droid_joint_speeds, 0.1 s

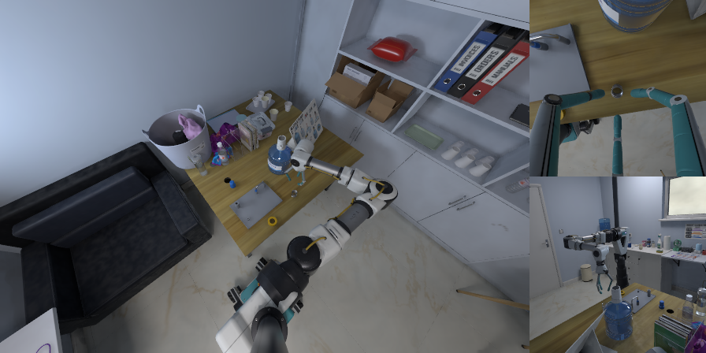R joints 83 103 -88 118 88 -83 149, 344 -593 174, 0 0 -100, -69 -72 0, 53, tips 0 -33 199, 29 17 199, -29 16 199. Torso joints 363. Base. Head -43 57. Camera 51 -60 1124, 39 -36 -84, -68 -73 0

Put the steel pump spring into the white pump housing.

[-0.33, -0.03, -0.38, 0.00, -0.31, 0.65, -0.13, 0.69, 0.000, 0.000, 0.000, 0.000, 0.000, 0.000, 0.000, 0.000, 0.000, 0.000, 0.000, 0.000, 0.00, 0.00, 0.00]
